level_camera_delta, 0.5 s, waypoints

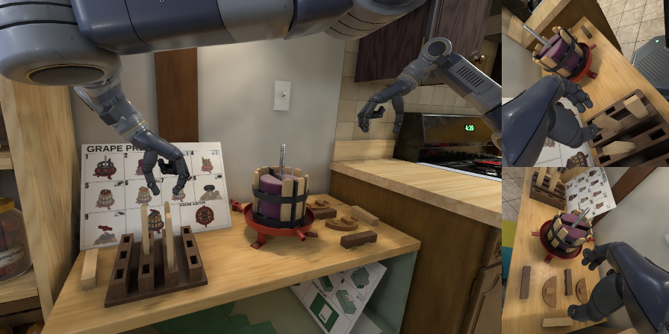R 386 40 719, 0 100 0, -99 0 13, 69, tips 15 4 124, 24 89 126, 6 88 125, -10 40 66, -21 39 59. L -189 186 528, 0 100 0, -93 0 -36, 27, tips 15 -26 124, 24 -67 125, 6 -68 126, -10 -40 66, -21 -39 59. Base. Camera 383, 1 23 97, 100 -4 0

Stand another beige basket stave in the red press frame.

R500500500t500500500i500500500m500500500r500500500l500500500 L500539499500500500501t500500500i500500500m501500500r500500500l500500500 B500500500
